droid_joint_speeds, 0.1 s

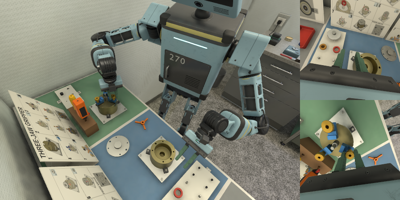R joints 68 55 -62 117 76 -98 3, 393 -272 136, 0 1 -100, -80 60 1, 24. L joints 35 35 -29 120 -154 73 27, 522 206 151, 74 -21 -64, -27 -96 0, 32. Torso joints 509. Base. Camera 814 197 771, -60 -33 -73, -53 84 5

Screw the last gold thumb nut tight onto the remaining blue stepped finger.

[-0.10, -0.03, 0.08, -0.05, -0.02, -0.04, 2.04, 0.88, -0.03, 0.00, -0.01, -0.02, -0.01, -0.02, 0.00, 0.71, 0.007, 0.000, 0.000, 0.00]
